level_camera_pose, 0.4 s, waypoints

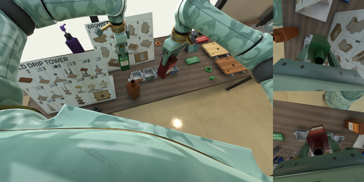R 169 356 349, 0 100 0, -82 0 -58, 58. L -78 356 407, 0 100 0, -29 0 96, 58. Base. Camera 568, 0 90 43, 100 0 0
R542589337500600500418500442058 L480589352500600500471500596058 B500500500

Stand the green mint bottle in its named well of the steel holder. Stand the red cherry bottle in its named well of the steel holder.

R542588337500600500418500442048 L480588352500600500471500596048 B543427586
